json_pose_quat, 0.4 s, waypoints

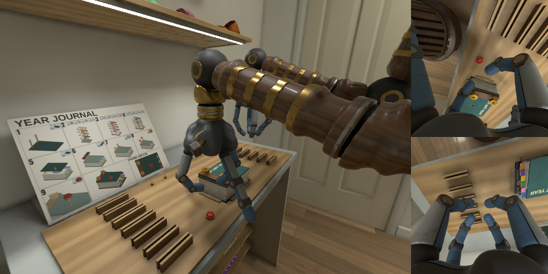R 569 -215 950, 0 1 -100, 84 54 0, 38, tips 0 -29 179, 29 0 179, 1 28 179, -28 0 178. L 499 164 901, 0 0 -100, 38 92 0, 38, tips 0 29 163, 146 0 158, 0 -29 163, -146 0 157. Base. Camera 249 504 1168, 59 -75 -30, -79 -61 -1
{"right": {"position": [0.569, -0.215, 0.950], "rotation": [0.004, -0.481, -0.877, -0.002], "gripper": 0.038, "thumb": [0.000, -0.029, 0.179], "index": [0.029, 0.000, 0.179], "middle": [0.001, 0.028, 0.179], "ring": [-0.028, 0.000, 0.178]}, "left": {"position": [0.499, 0.164, 0.901], "rotation": [0.002, -0.194, -0.981, 0.000], "gripper": 0.038, "thumb": [0.000, 0.029, 0.163], "index": [0.146, 0.000, 0.158], "middle": [0.000, -0.029, 0.163], "ring": [-0.146, 0.000, 0.157]}, "base": [0.000, 0.000, 0.000]}

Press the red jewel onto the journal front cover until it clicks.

{"right": {"position": [0.584, -0.302, 0.956], "rotation": [0.001, -0.405, -0.914, 0.002], "ring": [-0.028, 0.001, 0.179]}, "left": {"rotation": [0.003, -0.194, -0.981, 0.000]}}
